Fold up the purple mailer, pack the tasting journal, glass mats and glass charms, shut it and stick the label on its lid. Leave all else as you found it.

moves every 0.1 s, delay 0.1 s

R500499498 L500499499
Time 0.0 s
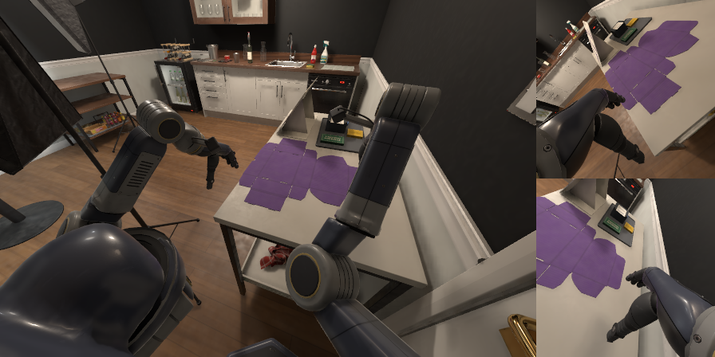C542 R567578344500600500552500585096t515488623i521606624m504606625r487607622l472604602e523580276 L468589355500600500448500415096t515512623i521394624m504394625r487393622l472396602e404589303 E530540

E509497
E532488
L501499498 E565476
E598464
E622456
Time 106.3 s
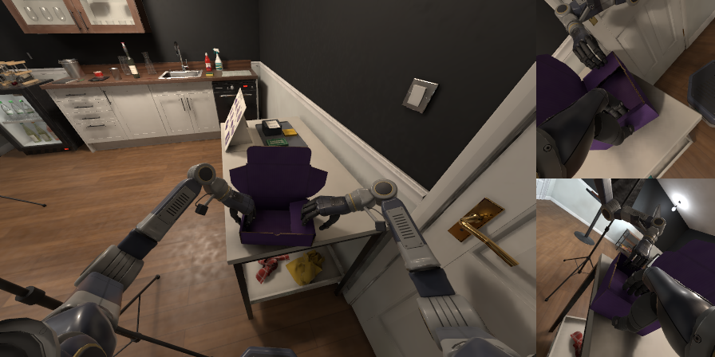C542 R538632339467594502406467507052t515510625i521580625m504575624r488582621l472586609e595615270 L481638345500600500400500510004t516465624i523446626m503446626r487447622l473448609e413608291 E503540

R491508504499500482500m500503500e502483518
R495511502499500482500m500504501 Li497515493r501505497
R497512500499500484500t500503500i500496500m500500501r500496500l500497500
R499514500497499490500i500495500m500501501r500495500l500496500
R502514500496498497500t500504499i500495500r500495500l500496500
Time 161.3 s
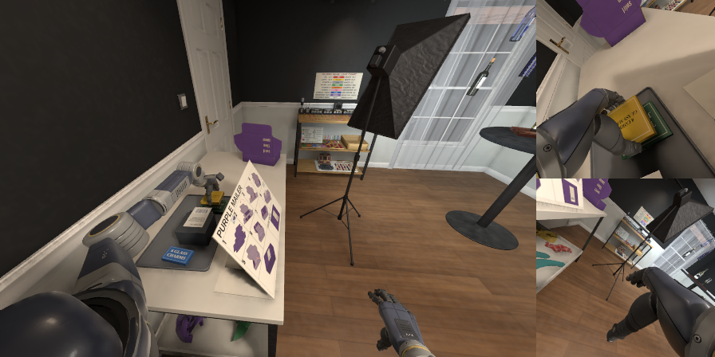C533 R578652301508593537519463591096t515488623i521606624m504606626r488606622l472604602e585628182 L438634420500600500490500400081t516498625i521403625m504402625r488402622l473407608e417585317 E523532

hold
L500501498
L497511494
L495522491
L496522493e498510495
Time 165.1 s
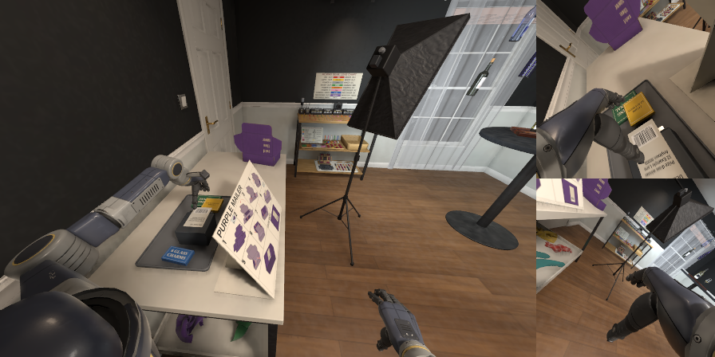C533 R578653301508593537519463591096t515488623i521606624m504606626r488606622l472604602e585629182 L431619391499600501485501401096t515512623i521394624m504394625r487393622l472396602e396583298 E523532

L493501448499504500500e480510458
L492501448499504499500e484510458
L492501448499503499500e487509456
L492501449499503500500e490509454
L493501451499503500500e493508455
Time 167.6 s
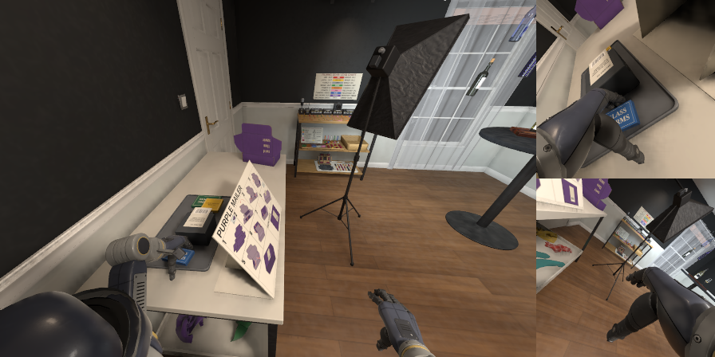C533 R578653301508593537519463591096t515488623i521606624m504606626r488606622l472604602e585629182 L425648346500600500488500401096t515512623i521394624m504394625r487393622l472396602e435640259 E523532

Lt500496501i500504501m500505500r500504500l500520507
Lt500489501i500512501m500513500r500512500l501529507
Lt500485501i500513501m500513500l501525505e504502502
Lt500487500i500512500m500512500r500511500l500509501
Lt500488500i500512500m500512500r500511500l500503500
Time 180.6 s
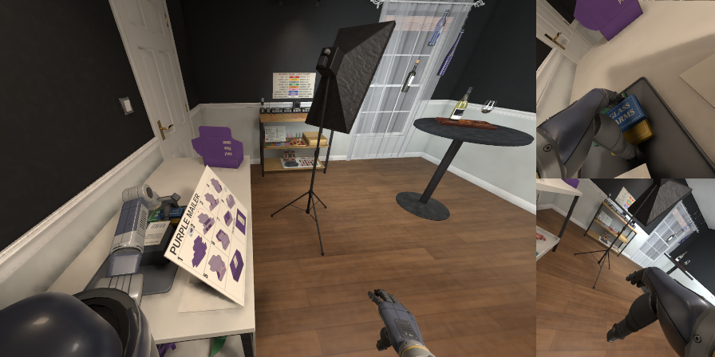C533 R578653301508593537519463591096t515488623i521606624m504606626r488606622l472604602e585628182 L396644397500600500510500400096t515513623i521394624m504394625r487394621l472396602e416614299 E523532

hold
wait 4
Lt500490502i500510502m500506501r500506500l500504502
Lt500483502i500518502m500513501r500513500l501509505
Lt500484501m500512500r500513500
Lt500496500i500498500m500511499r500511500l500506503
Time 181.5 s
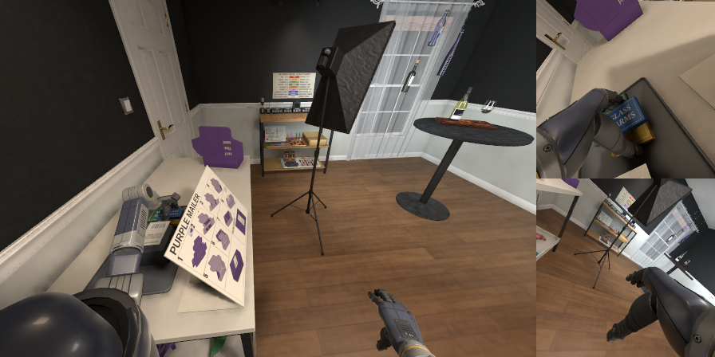C533 R578653301508593537519463591096t515488623i521606624m504606626r488606622l472604602e585628182 L396644397500600500510500400084t516504624i521406625m504404626r487404621l473404606e416614299 E523532

Lt500490502i500503501m500498500r500501500l500504502
Lt499476501i500512501m501501500r500503501
Lt499460498i499520500m501505500r501505501
Lt500460498i499520501m501509500r501506501
Lt500461497i499522500m500510500l500501500
hold
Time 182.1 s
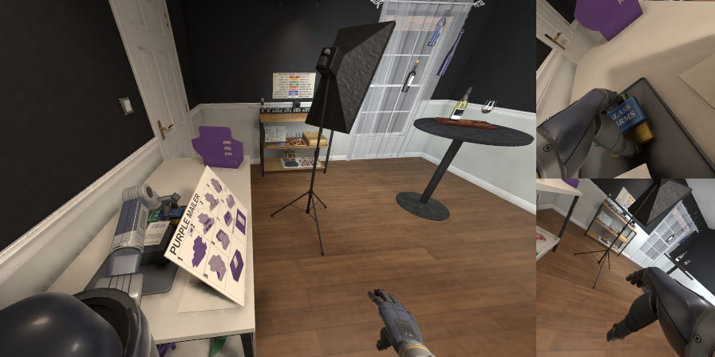C533 R578653301508593537519463591096t515488623i521606624m504606626r488606622l472604602e585628182 L396644397500600500510500400081t516500625i521405625m504403625r487403621l473408608e416614299 E523532

hold
hold
hold
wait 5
L493497506
L485496512500501500500
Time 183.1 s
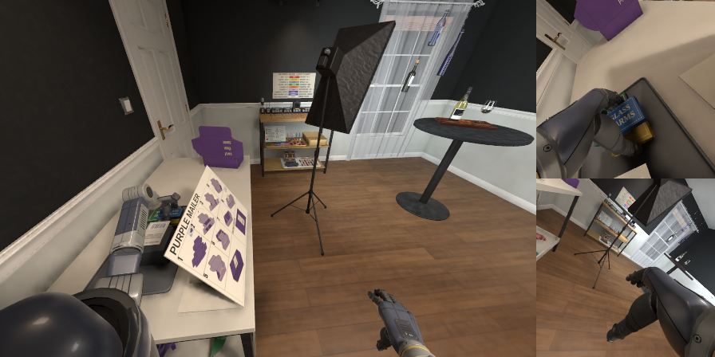C533 R578653301508593537519463591096t515488623i521606624m504606626r488606622l472604602e585628182 L395644399500600500510500400081t516500625i521405625m504403625r487403621l473408608e415613301 E523532

L480496515
L480498515
L482500513
L487501509t499472499i500517501m500508500r501505501
L493500504t500490501i500506501m500503500r500502500
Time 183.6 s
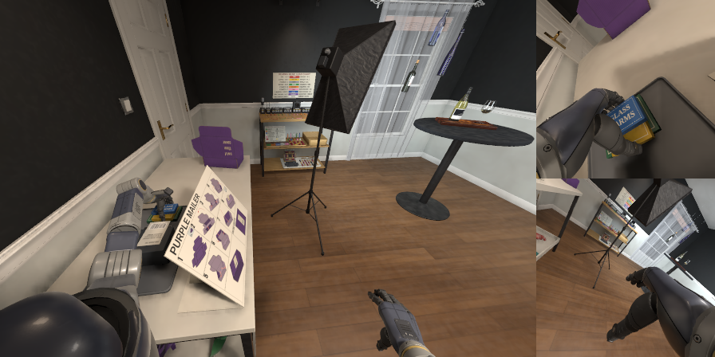C533 R578653301508593537519463591096t515488623i521606624m504606626r488606622l472604602e585628182 L385644406500600500509500400081t516500625i521405625m504403625r487403621l473408608e415601309 E523532

Lt500501500i500499500m500499500r500499500l500499500
L500500499t500502500i500498500m500498500r500498500
Lt500502500i500497500m500496500r500496500l500498499
Lt500502500i500496500m500496500r500495500l500496498
Lt500508499i500495500m500493500r500494500l500490495
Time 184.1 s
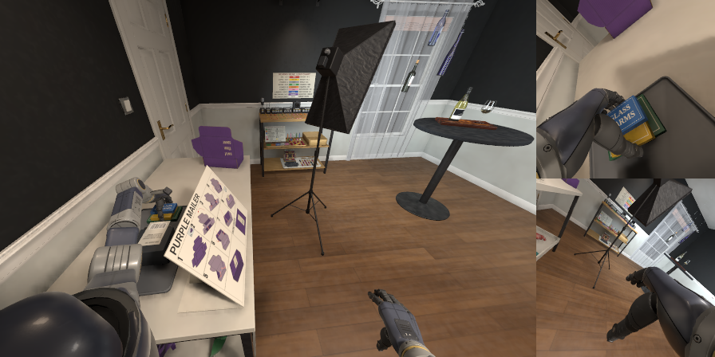C533 R578653301508593537519463591096t515488623i521606624m504606626r488606622l472604602e585628182 L385644407500600500509500400092t516506624i521399625m504399626r487398621l473404606e415600310 E523532

Lt499507499i500494499r500494500l499489494
Ll499493496
Lr500499500l500498499
Lt500501500l500502501
Ll500502501
Ll500500501
Ll500498499
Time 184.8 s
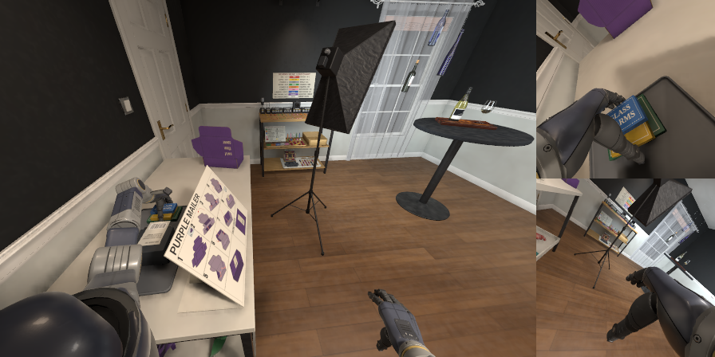C533 R578653301508593537519463591096t515488623i521606624m504606626r488606622l472604602e585628182 L385644407500600500509500400096t515512623i521395624m504394626r487393621l472397603e415600310 E523532

Ll500499500
hold
hold
hold
hold
hold
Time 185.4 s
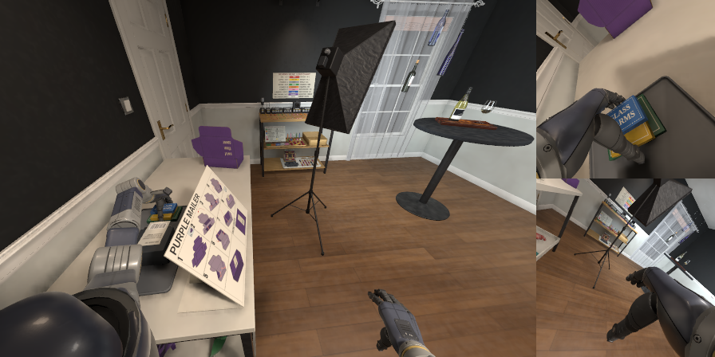C533 R578653301508593537519463591096t515488623i521606624m504606626r488606622l472604602e585628182 L385644407500600500509500400096t515512623i521395624m504394626r487393621l472396602e415600310 E523532

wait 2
L500502498
L500505498
L501507499
L501506498
L501503493
L501503487
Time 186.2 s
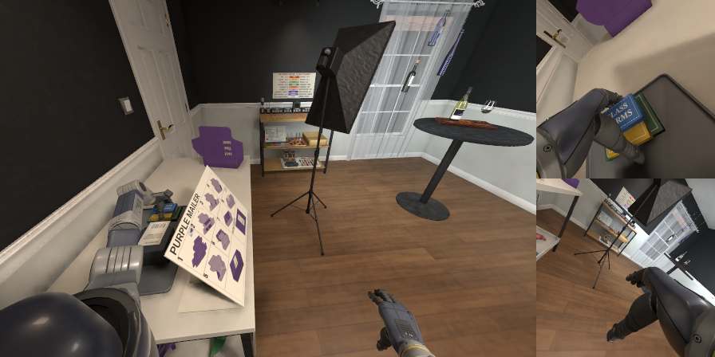C533 R578653301508593537519463591096t515488623i521606624m504606626r488606622l472604602e585628182 L384647406500600501509501400096t515512623i521394624m504392625r487393621l472396602e415602309 E523532

L502503486m501501500
L502504487
L502502491
L501501495
Li500502501
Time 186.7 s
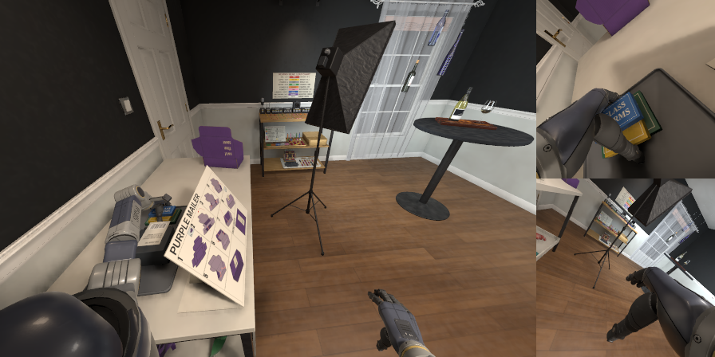C533 R578653301508593537519463591096t515488623i521606624m504606626r488606622l472604602e585628182 L385648402500600501509501400096t515512623i521393624m504393625r487393621l472396602e414607304 E523532

Lt500496501m500505500r500505500l500503502
Lt500488501m500512500r500512500l500508504
Lt500491502m500501501r500501500l500505503
Lt500486503i500509503m500501501r500502501l500501500
Lt499475503i499517504m500503501r501502501
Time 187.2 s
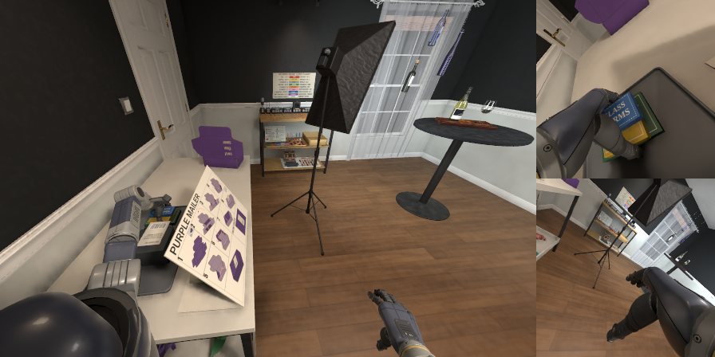C533 R578653301508593537519463591096t515488623i521606624m504606626r488606622l472604602e585628182 L385648402500600500509500400094t516505625i521395624m504398626r487398622l472400605e414607304 E523532

Lt500463501i499522504m500509500r501505501l500502501
Lt500463501i499521504r500504501l500501500
Lt500464499i500521504m500509500r500504501l500505502
hold
Ll500504502
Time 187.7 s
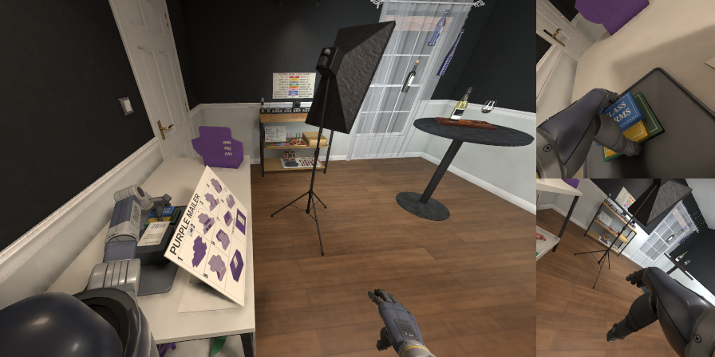C533 R578653301508593537519463591096t515488623i521606624m504606626r488606622l472604602e585628182 L385648402500600500509500400087t516502625i521398625m504401626r487401623l472402605e414607304 E523532

Lt499465499r500503500l500501501
hold
Ll501503501
hold
Lt499465499r500504500l500501500
Ll500499500
hold
Lt499465499r500505501l500499500
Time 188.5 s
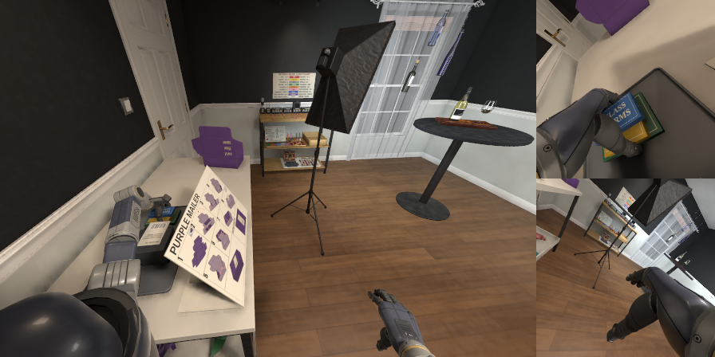C533 R578653301508593537519463591096t515488623i521606624m504606626r488606622l472604602e585628182 L385648402500600501509501400087t516501625i521397625m504401626r487401622l472400604e414607304 E523532

Lr500506501l500501501
L500498499l500503501
L500488499
L500475498r500505501l500501500
L500465498t499465499i500521504l500503502e492489501
L502462496
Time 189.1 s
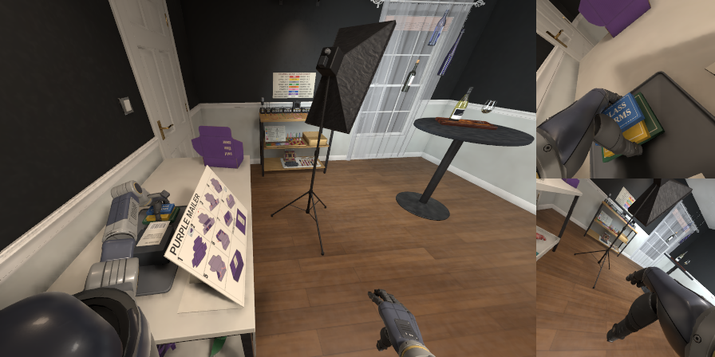C533 R578653301508593536519463591096t515488623i521606624m504606626r488606622l472604602e585628182 L385640401500600500509500400087t515501625i521397625m504401626r487401622l472400605e413605304 E523532

L503459495l499500500
L503458492l500503501
L504463483r501504500l500504502
L506471472
L507482460i500520503l499501501
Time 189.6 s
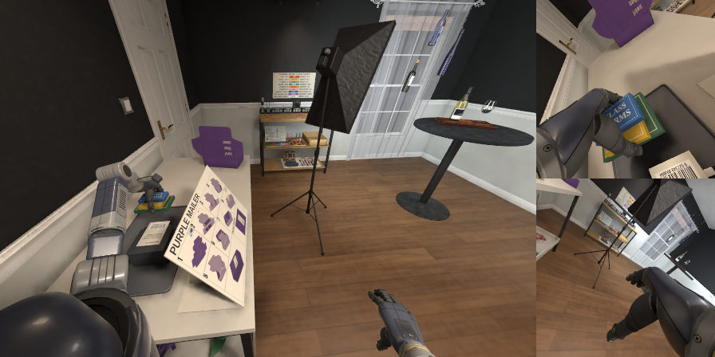C533 R578653301508593536519463591096t515488623i521606624m504606626r488606622l472604602e585628182 L387621394500600500509500400087t515502625i521398625m504401626r487401622l473402605e409604301 E523532

L508489452r500505501l499503501e494523471
L509494448
L510495447499502500500i500517503l500502501
L511496447499505499500
L511498447499507499500
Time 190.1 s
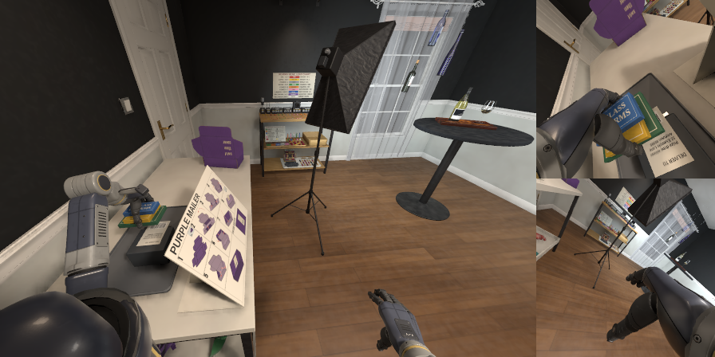C533 R578653301508593537519463591096t515488623i521606624m504606626r488606622l472604602e585628182 L391618364500600501505501400086t516502625i521399626m504401626r487401622l473401605e408617286 E523532

L511499447499508500500t498465499r501504500l499503502
L512499447500509500500e506516471
L512499447500510499500
L512499447499509499500t497465499r500505501l500501501
L511500447499509499500
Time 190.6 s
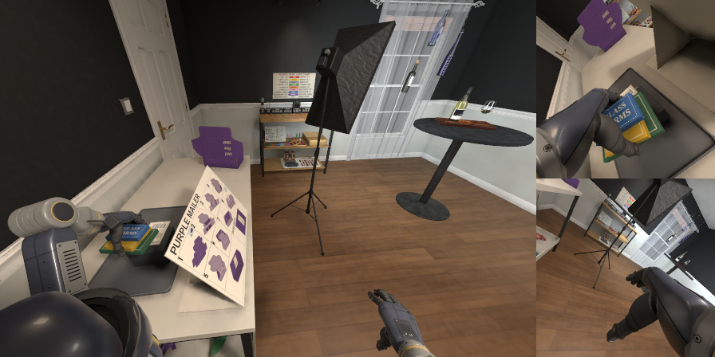C533 R578653301508593537519463591096t515488623i521606624m504606626r488606622l472604602e585629182 L397618336499600501489501401086t515501625i521399626m504401626r487401622l472400605e412626271 E523532

L511500451499509499500
L507499469t499466499l499504502
L503499489500502500500
hold
hold
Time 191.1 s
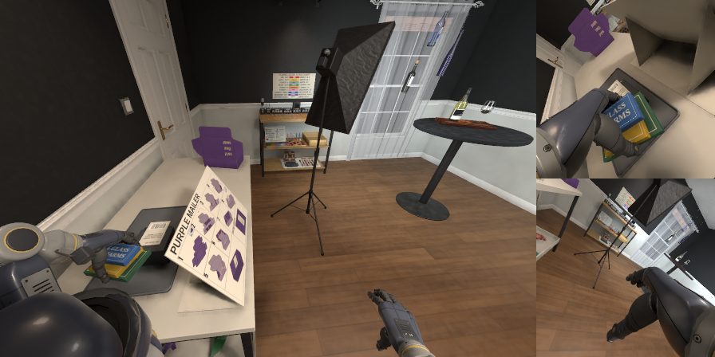C533 R578653301508593537519463591096t515488623i521606624m504606626r488606622l472604602e585629182 L399618325500600501483501402086t515501625i521399626m504401626r487401622l472401605e415630265 E523532

hold
hold
L500499498
hold
Li499516503m501509501
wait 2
B497499502
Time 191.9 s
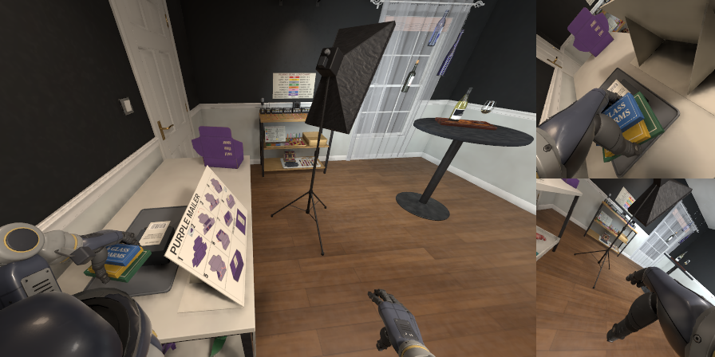C533 R578653301508593537519463591096t515488623i521606624m504606626r488606622l472604602e585629182 L399618325500600500482500402086t515501625i521399625m504401626r487401622l472401605e415630265 E523532

B489494507
L500498497500500500500 B478488514
B467482521
B458476527
B452472532
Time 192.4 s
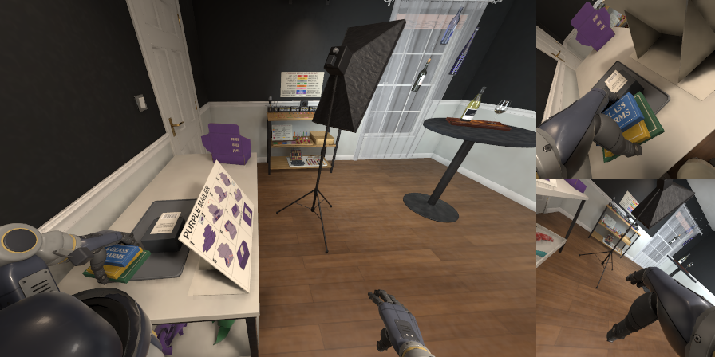C533 R578653300508593536519463591096t515488623i521606624m504606626r488606622l472604602e585628181 L399618324500600500482500402086t515501625i521399625m504401626r487401622l472401605e415629264 E523532

B448470535
B446469536
B447470535
B451472532
B457476528
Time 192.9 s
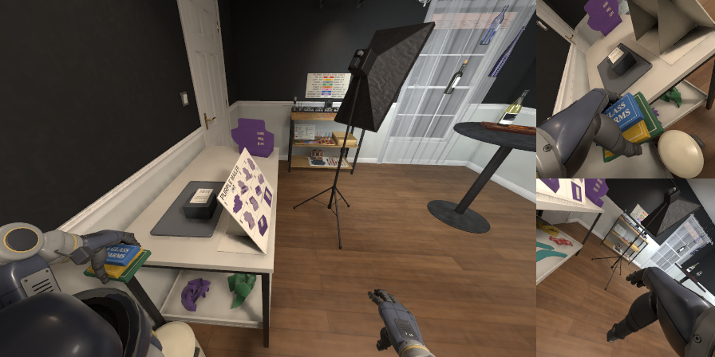C533 R578653301508593537519462591096t515488623i521606624m504606626r488606622l472604602e585629183 L399618326500600500482500402086t515501625i521399625m504401626r487401622l472401605e415630266 E523532

B466481523
L501500502 B476487517
B487493509
B496497503
B501495503
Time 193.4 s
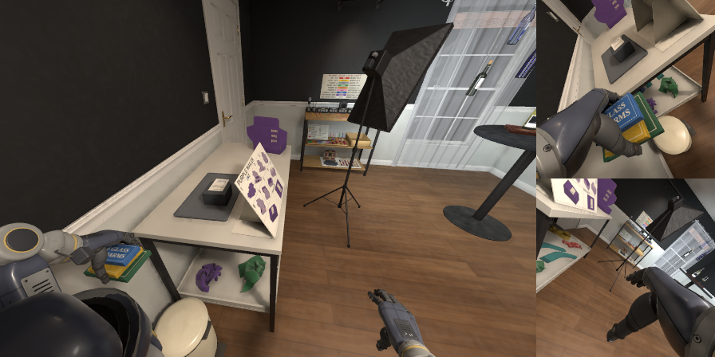C533 R578653301508593537519462591096t515488623i521606624m504606626r488606622l472604602e585629183 L399618326500600500482500402086t515501625i521399625m504401626r487401622l472401605e415630266 E523532

B503490507
B504485511
B504480514
B505474518
B506470522
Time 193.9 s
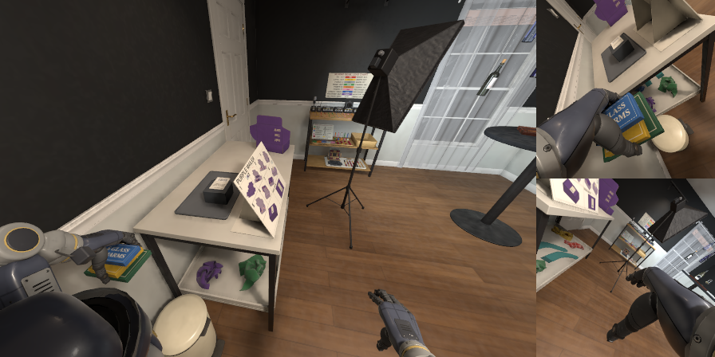C533 R579653301508593537519462591096t515488623i521606624m504606626r488606622l472604602e583628182 L399618325500600500482500402086t515501625i521399625m504401626r487401622l472401605e414630266 E523532

B507465526
B508461529
Lt499467499i501516503m500509500r501506501l500502501 B510456532
B511453535
B512449537
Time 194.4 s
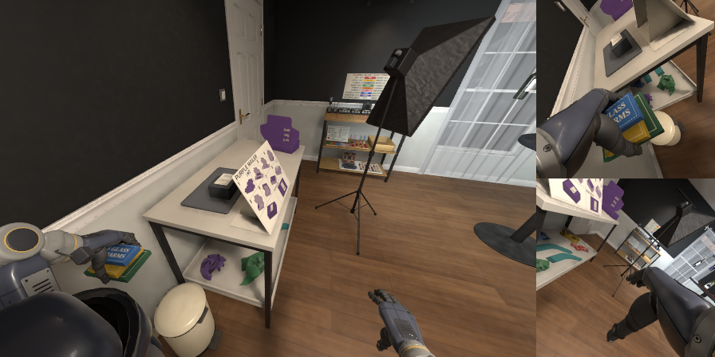C533 R579653301508593537519462591096t515488623i521606624m504606626r488606622l472604602e585629182 L399618325500600500482500402086t515501625i521399626m504401626r487401622l472401605e415630265 E523532

B513445540
B513442543
B514439545
B515436546
B516434548
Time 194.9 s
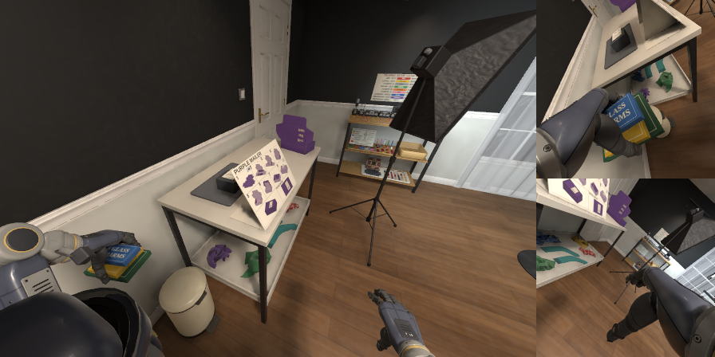C533 R578653301508593537519462591096t515488623i521606624m504606626r488606622l472604602e581629182 L399618325500600500482500402086t515501625i521399626m504401626r487401622l472401605e413630268 E523532

B516433550
B517431551
B517429552
B517429552
Li500514503r500506501l498502501 B517429552
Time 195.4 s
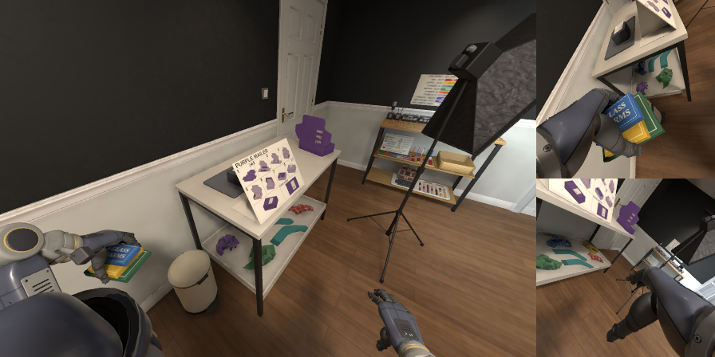C533 R578653301508593537519462591096t515488623i521606624m504606626r488606622l472604602e580629182 L399618325500600500482500402086t515501625i521399626m504401626r487401622l472401605e412630268 E523532

B517428553
B517428553
B517429552
B517430551
B517431551
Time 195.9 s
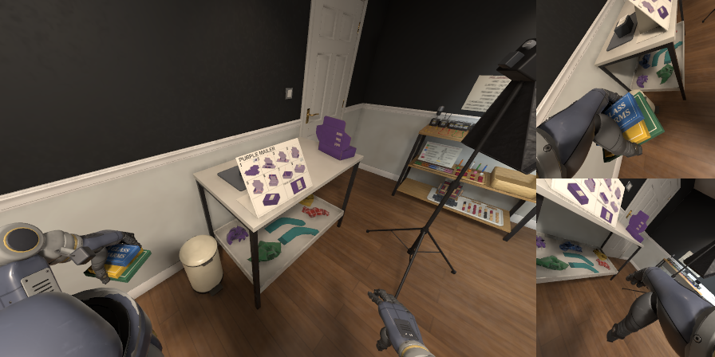C533 R578653301508593537519462591096t515488623i521606624m504606626r488606622l472604602e585629183 L399618325500600500482500402087t515501625i521398625m504401626r487401623l472401605e415630265 E523532

B516433549
B515436547
B514438546
B514441544
B513444541
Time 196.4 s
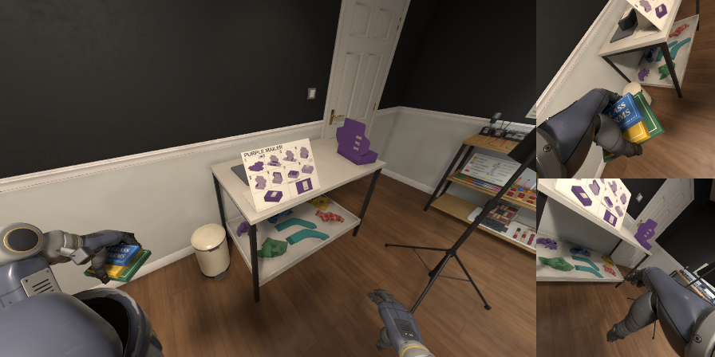C533 R578653301508593537519462591096t515488623i521606624m504606626r488606622l472604602e581629182 L399618325500600500482500402087t515501625i521398625m504401626r487401623l472401605e412630267 E523532

B512447539
B511450536
B510454533
B509459530
B508463527
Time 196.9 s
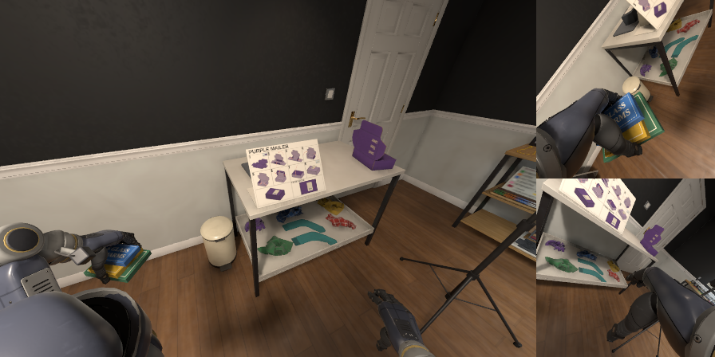C533 R578653301508593537519463591096t515488623i521606624m504606626r488606622l472604602e584629183 L399618325500600500482500402087t515501625i521398625m504401626r487401623l472401605e414630265 E523532

B507468524
B506473520
B505478516
B504482513
Li499515503m501510501l500502501 B502487510
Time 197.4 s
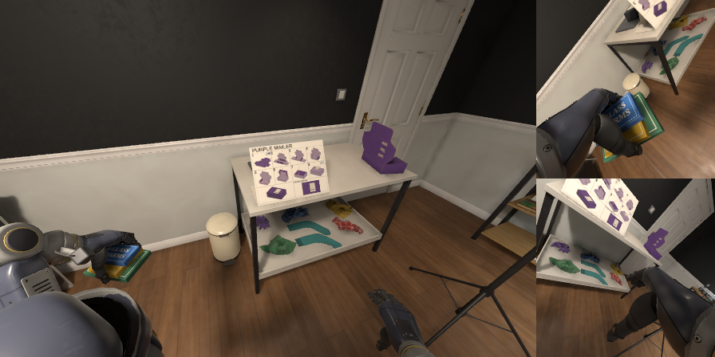C533 R578653301508593537519463591096t515488623i521606624m504606626r488606622l472604602e584629182 L399618325500600500482500402087t515501625i521398625m504401626r487401623l472401605e414630265 E523532

B501492505
B501497502
B500497501
B499493503
B498487505
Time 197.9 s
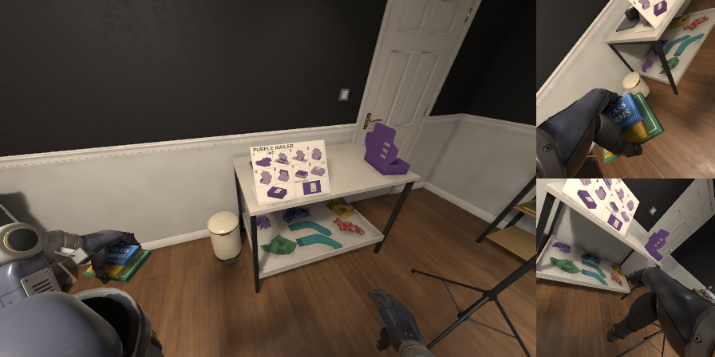C533 R579653301508593536519463591096t515488623i521606624m504606626r488606622l472604602e585629182 L399619325500600500482500402087t515501625i521398625m504401627r487401623l472401605e415630265 E523532

B498482506
B497477508
B497473510
B496469512
B496464513
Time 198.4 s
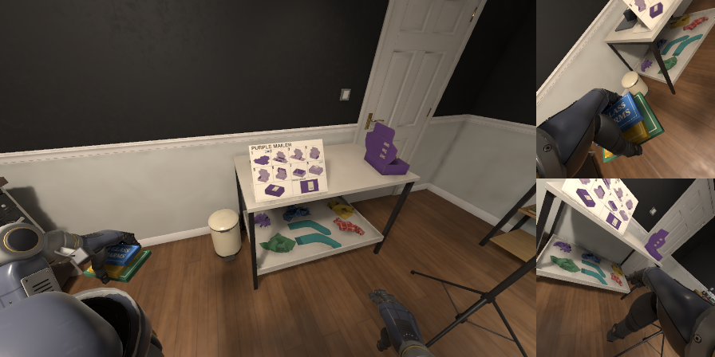C533 R579653301508593536519463591096t515488623i521606624m504606626r488606622l472604602e583628182 L399618325500600500482500402087t515501625i521398625m504401627r487401623l472401605e414630266 E523532

B496460514
B495456516
B495452518
B494448519
B494445520
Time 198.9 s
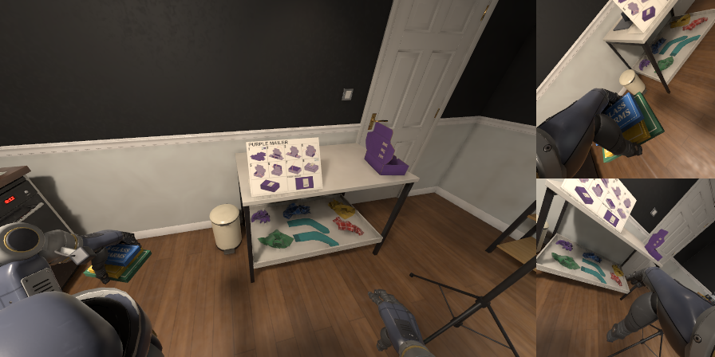C533 R579653301508593537519463591096t515488623i521606624m504606626r488606622l472604602e585628182 L399618325500600500482500402087t515501625i521398625m504401627r487401623l472401605e415630265 E523532

B494441521
B494438522
B493436523
B493434524
Lt498467499i500513503r501507501l499502501 B493432525
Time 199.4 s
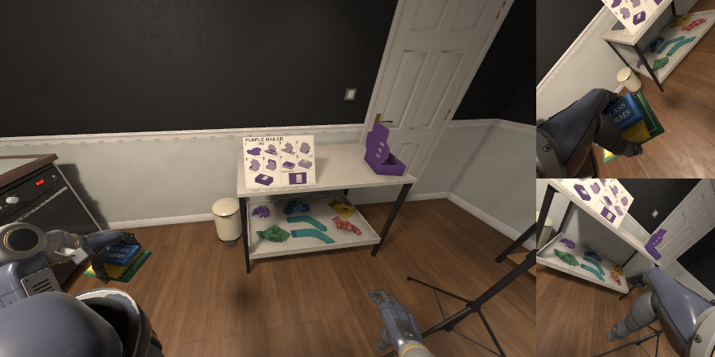C533 R578653301508593537519463591096t515488623i521606624m504606626r488606622l472604602e585629182 L399618325500600500482500402087t515501625i521398625m504401627r487401623l472401605e415630265 E523532

B493430526
B493428526
B493427527
B493427527
B492426527
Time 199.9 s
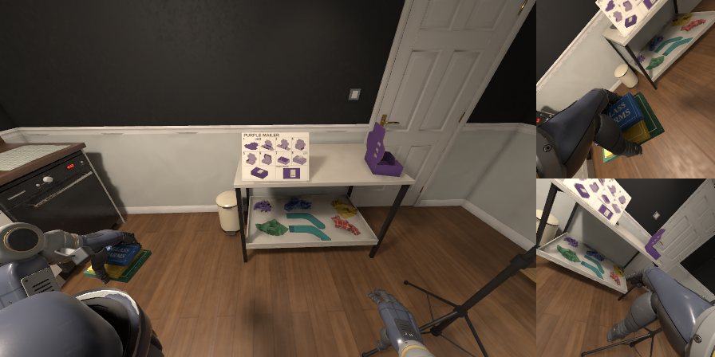C533 R578653301508593537519463591096t515488623i521606624m504606626r488606622l472604602e585629183 L399618325500600500482500402087t515501625i521397625m504401627r487401623l472401605e415630265 E523532

B492426527
B493426527
B493427527
B493428526
B493429526
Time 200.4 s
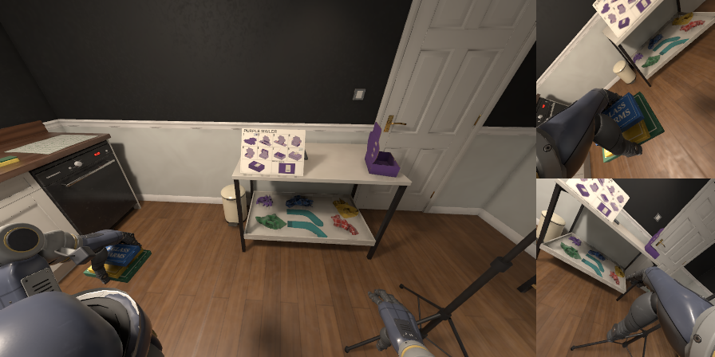C533 R578653301508593537519463591096t515488623i521606624m504606626r488606622l472604602e585629183 L399618325500600500482500402087t515501625i521397625m504401627r487401623l472401605e415630265 E523532

B493430525
B493431525
B493434524
B493437523
B493439522
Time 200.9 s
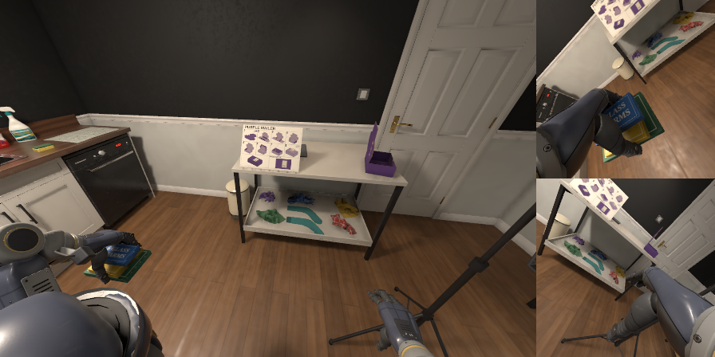C533 R578653301508593537519462591096t515488623i521606624m504606626r488606622l472604602e584629183 L399618325500600500482500402087t515501625i521397625m504401627r487401623l472401605e414630265 E523532

B494442521
B494445520
B495449519
B495452518
B495456516
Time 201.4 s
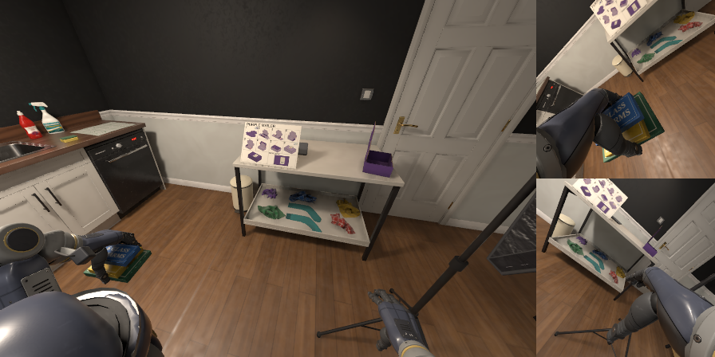C533 R578653301508593537519462591096t515488623i521606624m504606626r488606622l472604602e584629183 L399618325500600500482500402087t515501625i521397625m504401627r487401623l472401605e415630265 E523532

B495460514
Lt497468499l500502501 B496465513
B497469512
B497473510
B497478508
